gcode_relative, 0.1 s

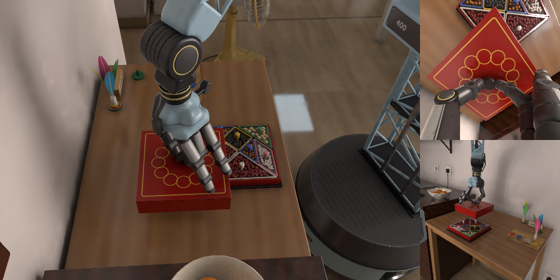R 795 50 144, -1 4 -100, -50 87 4, 19, tips 0 -24 175, 30 102 174, 0 19 177, -30 104 172. Base. Camera 924 576 818, -23 -61 -76, -94 34 0

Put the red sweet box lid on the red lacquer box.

G91 G1 X-26.7 Y-8.3 Z3.6 A0.0 B0.0 C0.0 S4.4
